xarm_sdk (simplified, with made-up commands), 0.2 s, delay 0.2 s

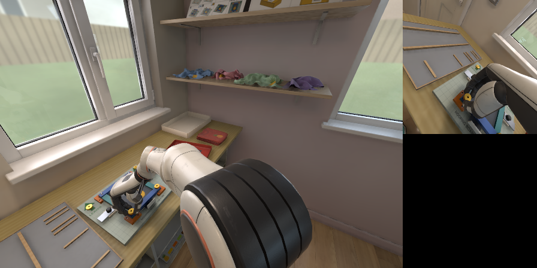R 504 31 865, -1 0 -100, 77 63 -1, 16, tips 20 48 176, 34 85 178, 8 84 177, -14 58 84, -30 58 75. Base. Camera 7 95 1452, 64 -59 -49, -68 -73 0
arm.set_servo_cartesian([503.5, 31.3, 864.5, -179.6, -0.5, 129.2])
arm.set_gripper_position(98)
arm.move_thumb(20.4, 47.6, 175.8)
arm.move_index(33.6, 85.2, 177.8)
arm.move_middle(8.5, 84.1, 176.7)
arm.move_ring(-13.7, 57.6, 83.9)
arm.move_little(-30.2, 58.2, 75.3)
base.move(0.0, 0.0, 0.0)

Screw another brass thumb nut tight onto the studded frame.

arm.set_servo_cartesian([502.9, 32.3, 865.9, -179.8, 0.3, 109.7])
arm.set_gripper_position(4)
arm.move_thumb(23.4, 64.4, 170.5)
arm.move_index(31.6, 76.4, 174.9)
arm.move_middle(8.1, 77.9, 174.0)
arm.move_ring(-14.6, 60.1, 79.6)
arm.move_little(-30.6, 59.9, 72.5)
base.move(-0.1, 0.1, 0.0)
